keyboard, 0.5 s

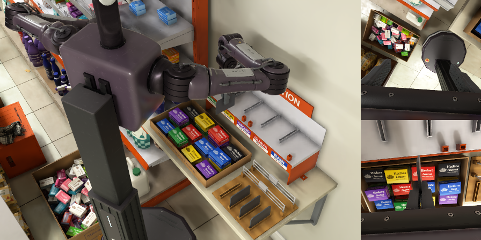R 129 1186 1256, 0 100 -1, 56 -1 -83, 3. L -386 1182 1376, 0 100 0, 86 0 -52, 110. Base. Camera 2240, -4 72 70, 100 5 0

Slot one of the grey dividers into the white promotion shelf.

R> d32 w106 q1 x3
